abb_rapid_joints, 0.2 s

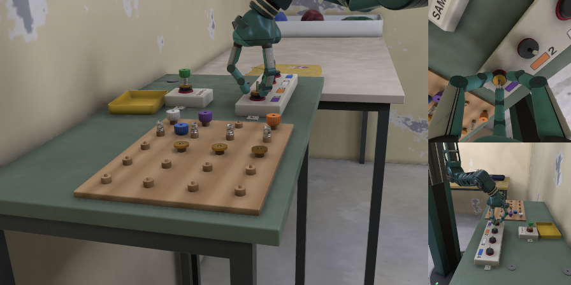R joints 22 0 101 31 -75 128, 420 -81 55, 0 0 -100, -88 -48 0, 30, tips 0 -24 152, 20 12 153, -20 12 153. Torso joints 828. Base. Camera -68 785 292, 54 -77 -34, -83 -56 -4
MoveAbsJ [22.4,0.2,100.6,31.0,-75.2,127.9], vmax, fine, tool0;
g_MoveTo 30.4;
Set_thumb [0.0,-23.6,152.3];
Set_index [20.2,11.7,152.8];
Set_middle [-20.3,11.7,152.7];
Set_torso [828.2];
Set_base [0.0,0.0,0.0];

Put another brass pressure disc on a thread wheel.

g_MoveTo 33.0;
Set_thumb [0.0,-24.1,152.3];
Set_index [20.6,12.0,152.8];
Set_middle [-20.7,12.0,152.7];
